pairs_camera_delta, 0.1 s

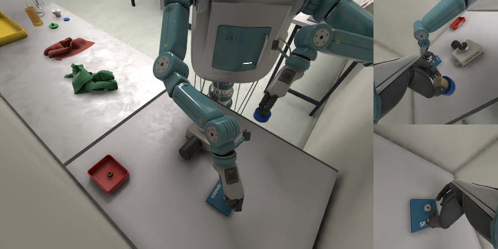R 123 213 571, -3 61 79, 24 77 -59, 17, tips 17 25 106, 17 70 108, 6 43 74. L 263 -59 620, -3 61 79, 59 -63 50, 25, tips 15 -26 124, 24 -66 125, 7 -66 125. Base. Camera 622, 3 -61 -79

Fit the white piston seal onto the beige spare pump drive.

R: position x=+0 y=+6 z=+6 grip=-1 thumb thumb_x=+0 thumb_y=+1 thumb_z=+0 index index_x=+0 index_y=+0 index_z=+0 middle middle_x=+0 middle_y=+0 middle_z=+0 | L: position x=+0 y=+0 z=+0 grip=-15 thumb thumb_x=+1 thumb_y=-11 thumb_z=-2 index index_x=-1 index_y=+7 index_z=-2 middle middle_x=+0 middle_y=+4 middle_z=-2 | base forward=+0 left=+0 turn_left=+0.0
